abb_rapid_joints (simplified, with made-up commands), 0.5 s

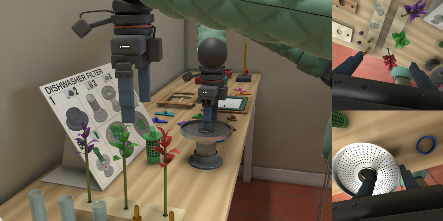R joints 119 22 -105 121 -68 74 -72, 550 81 108, 0 0 -100, -26 -97 0, 56. L joints 143 66 -123 104 113 -101 34, 669 483 281, 0 0 -100, 0 -100 0, 110. Torso joints 450. Camera 532 1015 440, 15 -94 -30, -99 -15 -2
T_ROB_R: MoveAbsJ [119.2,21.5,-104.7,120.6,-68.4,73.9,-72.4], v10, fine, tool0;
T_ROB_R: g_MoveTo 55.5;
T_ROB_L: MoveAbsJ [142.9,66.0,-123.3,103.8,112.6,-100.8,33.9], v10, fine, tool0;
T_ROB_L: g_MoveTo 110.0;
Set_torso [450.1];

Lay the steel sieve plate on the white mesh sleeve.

T_ROB_R: MoveAbsJ [117.9,21.4,-105.6,121.2,-70.2,73.0,-71.6], v50, fine, tool0;
T_ROB_R: g_MoveTo 49.5;
